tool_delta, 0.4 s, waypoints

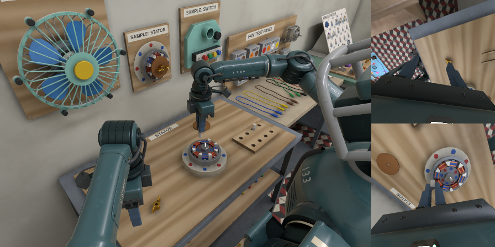R 47 511 675, 1 100 0, 34 0 -94, 10. L -123 484 337, 0 100 0, -21 0 98, 70. Base. Camera 642, -1 59 81, 100 1 0

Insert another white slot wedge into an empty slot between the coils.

R498505506500500500490 L500500500 B500500500
